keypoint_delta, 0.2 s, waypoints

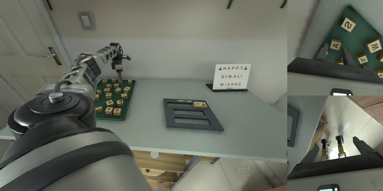R 344 211 36, 0 100 0, 61 0 -79, 110. L -183 337 676, -3 100 8, 31 9 -95, 44. Base. Head 52 37. Camera 395, 0 61 80, 100 0 0

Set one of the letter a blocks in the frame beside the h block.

L499512500 B500500500
